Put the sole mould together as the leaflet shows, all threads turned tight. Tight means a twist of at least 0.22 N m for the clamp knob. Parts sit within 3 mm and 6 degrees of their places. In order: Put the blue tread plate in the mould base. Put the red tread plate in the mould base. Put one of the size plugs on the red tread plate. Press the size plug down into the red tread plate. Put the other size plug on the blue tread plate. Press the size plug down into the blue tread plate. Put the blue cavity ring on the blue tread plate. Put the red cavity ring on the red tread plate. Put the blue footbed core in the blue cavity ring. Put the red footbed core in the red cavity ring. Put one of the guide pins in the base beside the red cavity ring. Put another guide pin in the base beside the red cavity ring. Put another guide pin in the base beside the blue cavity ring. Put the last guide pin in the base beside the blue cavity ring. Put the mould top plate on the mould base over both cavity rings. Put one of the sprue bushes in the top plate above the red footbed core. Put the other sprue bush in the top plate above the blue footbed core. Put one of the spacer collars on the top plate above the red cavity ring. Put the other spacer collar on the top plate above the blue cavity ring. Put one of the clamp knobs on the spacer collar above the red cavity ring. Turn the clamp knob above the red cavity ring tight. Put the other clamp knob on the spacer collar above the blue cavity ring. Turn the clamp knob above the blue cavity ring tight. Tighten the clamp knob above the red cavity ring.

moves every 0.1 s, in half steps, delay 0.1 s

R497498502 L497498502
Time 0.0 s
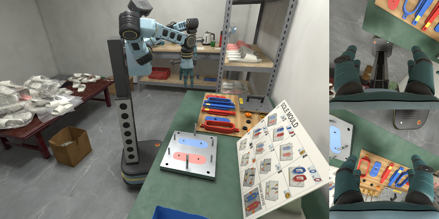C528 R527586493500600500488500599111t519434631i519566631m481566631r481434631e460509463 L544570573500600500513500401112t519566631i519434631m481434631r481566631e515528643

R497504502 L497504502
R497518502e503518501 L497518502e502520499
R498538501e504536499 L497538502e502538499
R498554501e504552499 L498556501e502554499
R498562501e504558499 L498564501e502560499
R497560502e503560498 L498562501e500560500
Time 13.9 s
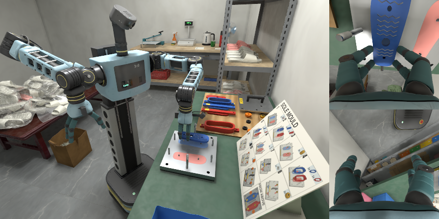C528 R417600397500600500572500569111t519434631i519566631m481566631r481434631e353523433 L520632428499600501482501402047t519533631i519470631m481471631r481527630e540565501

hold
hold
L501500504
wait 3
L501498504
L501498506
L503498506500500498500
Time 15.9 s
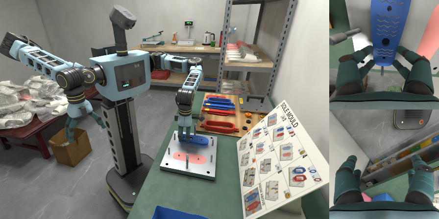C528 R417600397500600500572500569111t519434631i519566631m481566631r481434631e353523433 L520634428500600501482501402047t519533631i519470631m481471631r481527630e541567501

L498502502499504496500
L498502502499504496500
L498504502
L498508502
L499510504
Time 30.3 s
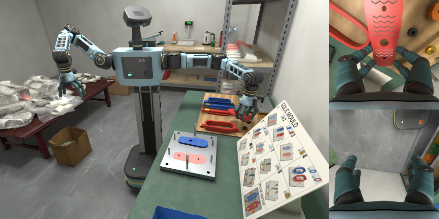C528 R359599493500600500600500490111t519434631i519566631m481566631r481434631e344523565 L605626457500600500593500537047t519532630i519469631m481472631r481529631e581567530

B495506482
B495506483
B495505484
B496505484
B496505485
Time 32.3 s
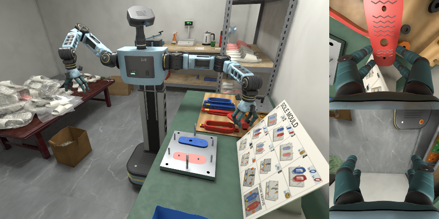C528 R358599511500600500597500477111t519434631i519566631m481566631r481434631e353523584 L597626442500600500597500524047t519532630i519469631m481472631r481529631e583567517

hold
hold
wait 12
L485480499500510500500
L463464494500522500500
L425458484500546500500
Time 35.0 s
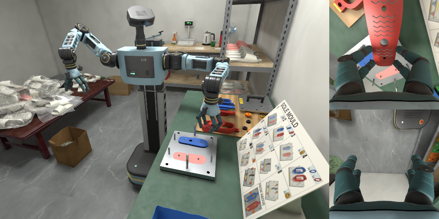C528 R358599511500600500597500477111t519434631i519566631m481566631r481434631e353523584 L545620425500600500557500418047t519532630i519469631m481472631r481529631e575565498

L371500417500598500500
L373508413500598500500
L378524413497596501500
L397546424497582501500
L421566443497562501500
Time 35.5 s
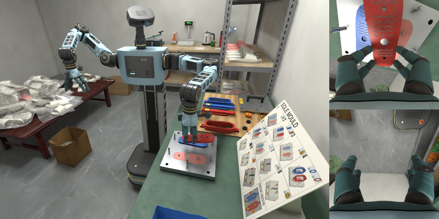C528 R358599511500600500597500477111t519434631i519566631m481566631r481434631e353523584 L520622408500600501493501400047t519532630i519469631m481472631r481529631e557563478

L453568464497538501500
L477558483
L494536495
L500518500498502499500
hold
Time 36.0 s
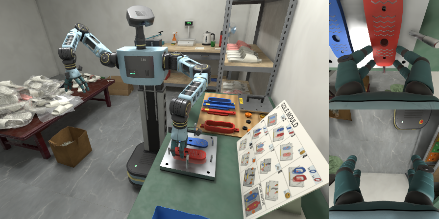C528 R358599511500600500597500477111t519434631i519566631m481566631r481434631e353523585 L512633402499600501471501404047t519532630i519469631m481472631r481529631e545568470

hold
L502498501498500499500
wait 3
L501496503
hold
hold
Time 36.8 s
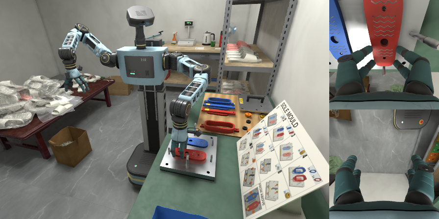C528 R358600511500600500597500477111t519434631i519566631m481566631r481434631e353523584 L512634402499600500471500404047t519532630i519469631m481472631r481529631e545569470

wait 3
L501498503498500499500
L501502503497500496500
L501504503
L501504503497502496500
L501506503
L501506503
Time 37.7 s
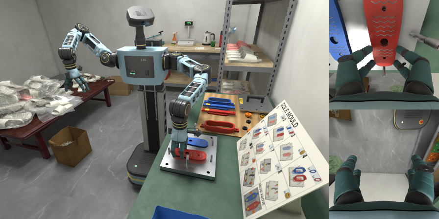C528 R358600511500600500597500477111t519434631i519566631m481566631r481434631e353523584 L512635402501600499471500404047t519532630i519469631m481472631r481529631e545569471

L501510503
L501510503
L501512503
L501510503
L501510503
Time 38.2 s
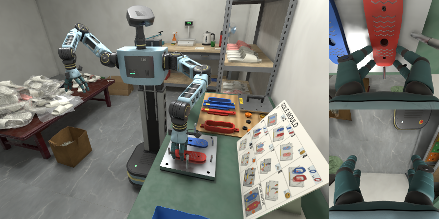C528 R358600511500600500597500477111t519434631i519566631m481566631r481434631e353523584 L512637402501600499470499405047t519531630i519469631m481472631r481529631e545570471

L499510502
L499508502
hold
hold
hold
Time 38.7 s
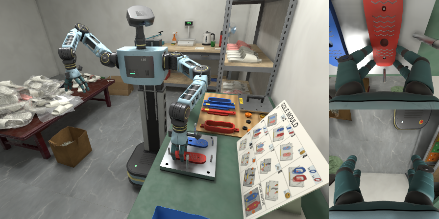C528 R358599511500600500597500477111t519434631i519566631m481566631r481434631e353523584 L512639402501600499470499405047t519532630i519469631m481473630r481529631e545570470

Lt500488497i500519495m500518495r500483496
L501500503t500496499i500507499m500506499r500494499
Lt500501500i500499500m500499500r500501500
L501498503t500503500i500497500m500497500r500503500
L499490502t500504500i500496500m500496500r500504500
L501482503
L501476503t500501500
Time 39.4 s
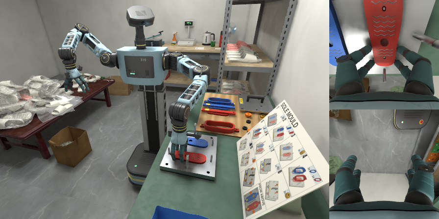C528 R358600511500600500597500477111t519434631i519566631m481566631r481434631e353523584 L512638402501600499470499405054t519536630i519465631m481470630r481533631e545570471

L501478503i500499500m500495500r500503500
hold
hold
Lt500500501m500498501
hold
hold
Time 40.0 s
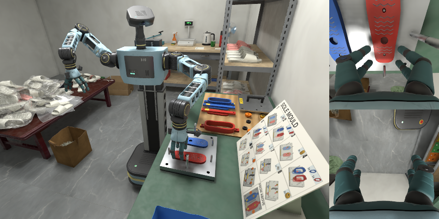C528 R358600511500600500597500477111t519434631i519566631m481566631r481434631e353523584 L512635402501600499470499405056t519536631i519464631m481464631r481536631e545569471

L503474504t500488500i500512500m500512500r500488500
L510448507500496500500
L532416522497486501500t500488500i500512500m500512500r500488500
L559400539496476500500t500499500i500501500m500502500r500499500
L593408560496462500500t500494499i500508499m500508498r500492499
L619430576496452500500t500496500i500504500m500505500r500496500
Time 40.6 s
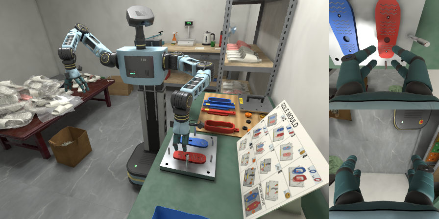C528 R358600511500600500597500477111t519434631i519566631m481566631r481434631e353523584 L515625404501600498475498403032t519524631i519475631m481476631r481525631e551565474

L635458589496444500500t500495500
L642480592496440500500t500497499i500504499m500504499r500496499
L646492594495438502500t500491497i500514496m500514496r500486496
L648498595495438502500t500497499i500504499m500505499r500496499
L649500593495438502500t500493498i500510497m500511497r500490497
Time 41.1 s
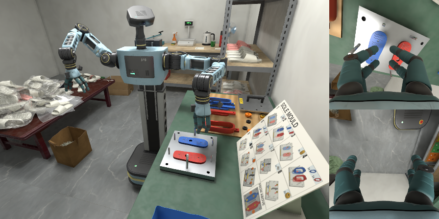C528 R358599511500600500597500477111t519434631i519566631m481566631r481434631e353523584 L541616420503600493511493401019t519518630i519482630m481483630r481518630e572563493

L649500591495438502500t500505502i500494502m500493502r500506502
L652500586493438501500
Re500500500 L653500584492438503500e530520614
L655500580492438503500
L656502577491438505500i500498501r500502501
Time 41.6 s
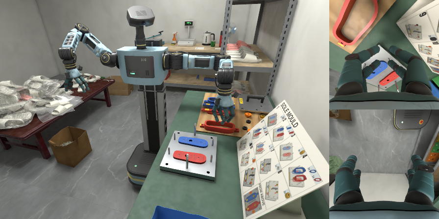C528 R358599511500600500597500477111t519434631i519566631m481566631r481434631e353523584 L570616437504599490551489415020t519519631i519482630m481483630r481518630e583566517

L658502573493438506500
L658500568491438505500
L659498567491438505500e500510551
L660498563491438505500e499510535
L662498559491440505500e499508515
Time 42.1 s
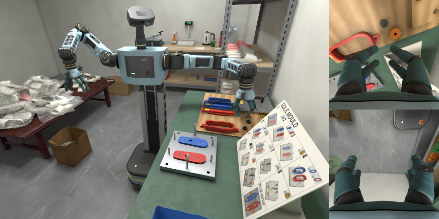C528 R358599511500600500597500477111t519434631i519566631m481566631r481434631e353523584 L601616451505599486582488444023t519519631i519480631m481481631r481520631e585569533

L664500556491440505500e499506497
L662500555490440506500
L660502554490440506500
L647504550491446505500
L628508543492452503500
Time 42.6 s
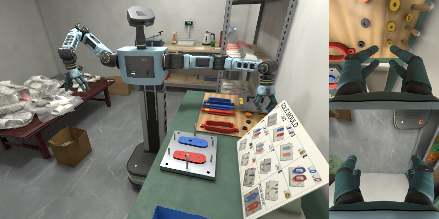C528 R358599511500600500597500477111t519434631i519566631m481566631r481434631e353523584 L634616462506598482598491482023t519519631i519480631m481481631r481520631e585570533

L594512531495464502500
L563514521497474501500
L535510510498486499500
hold
hold
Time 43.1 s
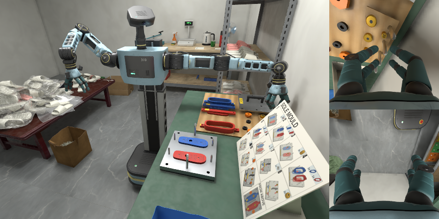C528 R358599511500600500597500477111t519434631i519566631m481566631r481434631e353523584 L652619468507598480600494506023t519519631i519480631m481481631r481520631e584567520

hold
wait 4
L497498501
hold
hold
hold
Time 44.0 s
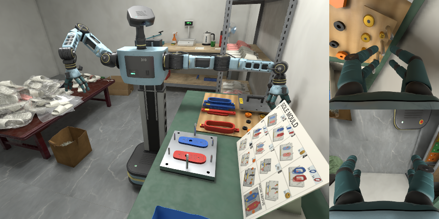C528 R358599511500600500597500477111t519434631i519566631m481566631r481434631e353523584 L653619468508598480599493507023t519519631i519480631m481481631r481520631e583567519

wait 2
L497512501
L497528501
L497544501
L497552501
L496556503
L496556503
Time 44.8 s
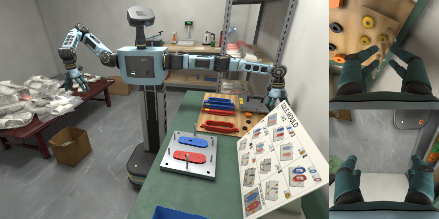C528 R358599511500600500597500477111t519434631i519566631m481566631r481434631e353523584 L653625467508598480599493507023t519519631i519480631m481481631r481520631e583568519

L496550503
L497540501
L499524502
hold
hold
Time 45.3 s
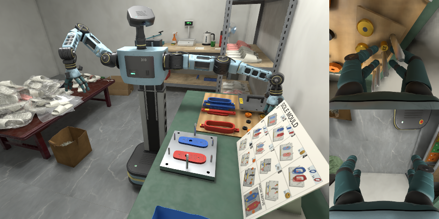C528 R358599511500600500597500477111t519434631i519566631m481566631r481434631e353523584 L653634467508598480600493507023t519519631i519480631m481481631r481520631e583569517

hold
hold
Lt500495500i500505500m500504500r500495500
hold
Lt500495500i500505500m500504500r500495500
Lt500495500i500506500m500504500r500495500
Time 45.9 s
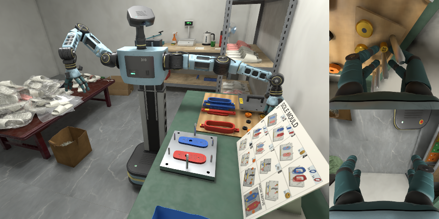C528 R358599511500600500597500477111t519434631i519566631m481566631r481434631e353523584 L653635467508598480599493507017t519516631i519483631m481483631r481517631e583569516

Lt500497500i500506500m500504500r500495500
Lt500501500i500501500m500504501r500495500
Li500500499m500504500r500495500
Lt500500499m500505500r500495500
Lm500505500r500494500
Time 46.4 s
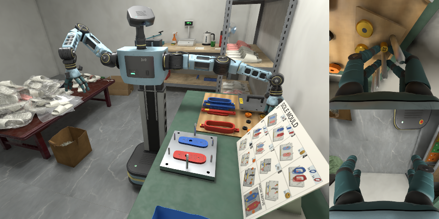C528 R358599511500600500597500477111t519434631i519566631m481566631r481434631e353523584 L653635467508598480600493507014t519515632i519485632m481488631r481511631e583569516

Lm500505500r500499500
Lm500505500
Lt500497499i500506498m500504498r500495497
Lt500495498i500509497m500506496r500491496
Li500509497m500506496r500490496
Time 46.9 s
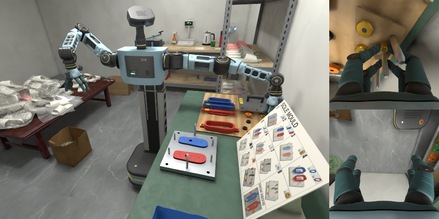C528 R358599511500600500597500477111t519434631i519566631m481566631r481434631e353523584 L653635467508598480600493507014t519515631i519485631m481494631r481508631e583569516

L499494502t500494498i500510497m500508496r500490496
L496474503t500493498i500511496m500509496r500489495
L495448502
L484408497500504500500t500495499i500508497m500507497r500492497
L467382491500510500500t500496499m500506497r500493497e508490548
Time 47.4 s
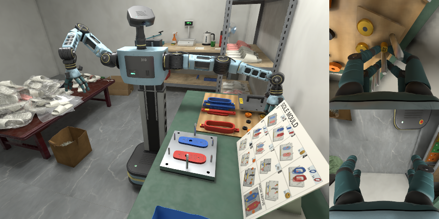C528 R358599511500600500597500477111t519434631i519566631m481566631r481434631e353523584 L653633467508598480600493507011t519514630i519487631m481493630r481505630e583569518

L429386477503522499500t500495498i500509496m500508496r500492496e507500565
L392412466504534497500t500493498i500511496m500510496r500490495e509506571
L361448456505542498500t500492497i500512495m500511495r500488494e503514563
L344474450507548499500t500491496i500514494m500513494r500487493
L335490446506550501500t500490496i500516493m500514493r500486492
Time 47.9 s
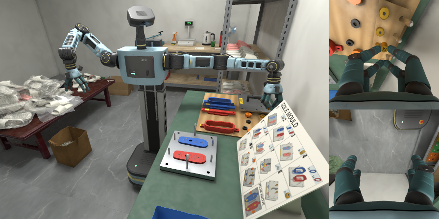C528 R358599511500600500597500477111t519434631i519566631m481566631r481434631e353523584 L639615462506598481599492492011t519514631i519487631m481493630r481505631e585569530

L332498444505552503500t500491496
L332500442505552503500
L332500440505552504500e500498482
L335500437503552504500e499498464
L334500434502554505500e498498448
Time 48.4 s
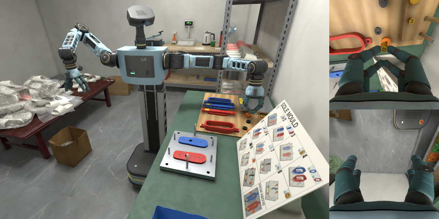C528 R358599511500600500597500477111t519434631i519566631m481566631r481434631e353523584 L607613451501599483591492459010t519513630i519487631m481493630r481504630e585569533

L338498432502554505500
L338500427502554505500
L339500424500552504500
L341500420500552504500
L344500419500552504500
